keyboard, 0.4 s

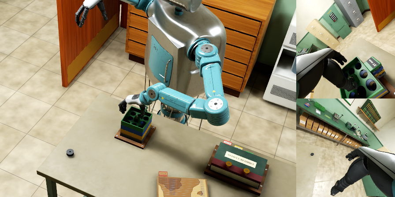R -145 1013 1533, 0 100 0, -87 0 -50, 96, tips 15 -12 123, 21 106 124, 4 106 125. L 51 1405 1393, 0 100 1, 92 1 -40, 73, tips 15 -3 124, 21 -90 125, 4 -90 125. Base. Camera 1530, 6 68 73, 100 -9 0

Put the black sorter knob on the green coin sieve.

L> a55 r18 s33 q7 x25 thumb 1 -9 0 index 0 8 0 middle 0 6 0
